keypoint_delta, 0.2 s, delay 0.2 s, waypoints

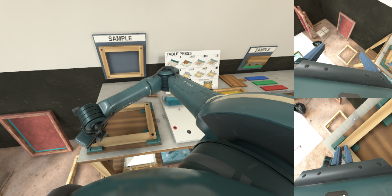R -232 435 224, -34 93 14, 37 -1 93, 10. L -514 184 -97, -54 66 53, 75 9 66, 110. Base. Head -37 41. Camera 504, 0 66 75, 100 0 0

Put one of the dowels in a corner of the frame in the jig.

R500505500504500510496500490 L500500500 B500500500 E504500
